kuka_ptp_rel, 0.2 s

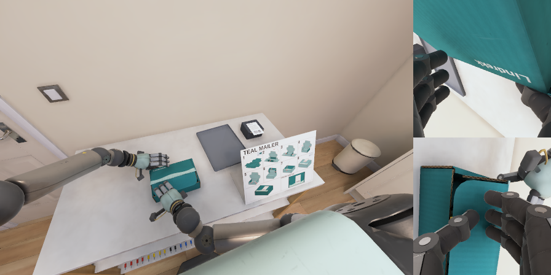R joints 10 20 -75 109 48 -42 10, 468 57 938, 80 33 -50, 46 18 87, 6, tips 0 -12 145, 23 11 146, 0 11 146, -23 10 145. L joints 73 25 -113 58 -21 35 35, 635 47 899, 4 -73 -68, 26 67 -70, 77, tips 0 48 145, 23 -46 146, 0 -46 147, -23 -46 146. Torso joints 872. Base. Head -20 47. Camera 129 -27 1599, 64 -23 -73, -34 -94 0

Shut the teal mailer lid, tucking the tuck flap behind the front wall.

R: PTP_REL {A1 0.54, A2 -0.11, A3 0.82, A4 -1.60, A5 -2.17, A6 0.40, A7 2.02}
R: GRIP(7.4)
